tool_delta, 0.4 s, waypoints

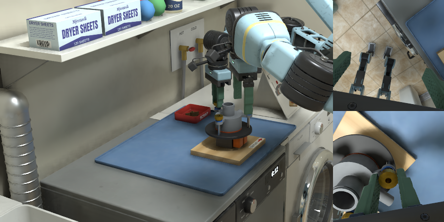R 145 638 1765, 0 100 0, -32 0 95, 27. L 174 488 1344, 0 100 0, -10 0 100, 110. Base. Camera 794, -2 35 94, 100 5 0

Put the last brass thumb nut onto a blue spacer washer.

R500500501500500547474 B500500500
